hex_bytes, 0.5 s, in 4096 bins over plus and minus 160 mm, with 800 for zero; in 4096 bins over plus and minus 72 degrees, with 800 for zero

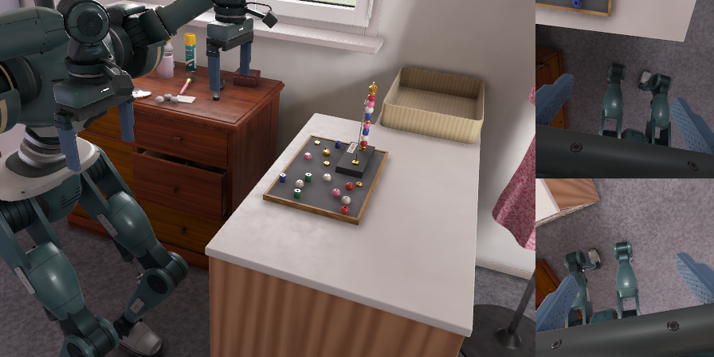R -255 384 706, 0 100 0, -48 0 -88, 110. L -63 358 1003, 0 100 0, -47 0 -88, 110. Base. Camera 685, 3 52 85, 100 -5 0

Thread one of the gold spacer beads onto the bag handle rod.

80080080080080080000080080080080080080000082E9CF799
